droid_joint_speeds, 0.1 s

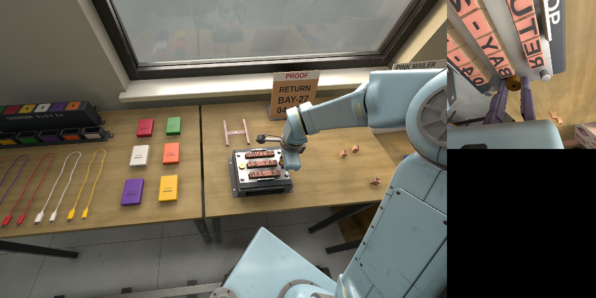R joints -29 25 14 119 -21 42 93, 388 274 84, 1 0 -100, 81 59 1, 22. Torso joints 501. Base. Camera -4 229 628, 45 35 -82, 62 -78 0

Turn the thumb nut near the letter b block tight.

[-0.20, -0.02, -0.28, 0.00, 0.19, 0.02, 1.54, 0.78, -0.005, 0.000, 0.000, 0.00]
